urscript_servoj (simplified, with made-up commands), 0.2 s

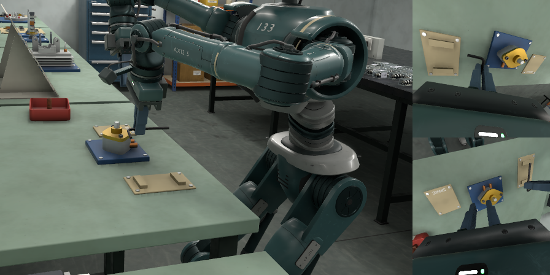R joints 116 42 -105 111 -63 68 64, 414 -84 157, 1 34 -94, 0 94 34, 23. L joints 91 44 -84 109 99 -81 64, 433 115 98, 0 -27 -96, 0 -96 27, 5. Torso joints 338. Base. Camera 735 1183 417, -38 -88 -29, -92 38 7
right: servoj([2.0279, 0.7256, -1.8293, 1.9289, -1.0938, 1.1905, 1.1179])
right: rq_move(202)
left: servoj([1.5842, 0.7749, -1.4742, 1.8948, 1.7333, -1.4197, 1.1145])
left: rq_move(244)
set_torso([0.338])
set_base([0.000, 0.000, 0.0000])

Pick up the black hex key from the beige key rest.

right: servoj([2.0035, 0.7965, -1.7898, 1.9752, -1.0386, 1.1002, 1.0837])
left: servoj([1.5495, 0.7423, -1.4115, 1.8799, 1.7825, -1.3219, 1.1241])
left: rq_move(254)
set_torso([0.339])
set_base([0.000, 0.000, -0.0001])
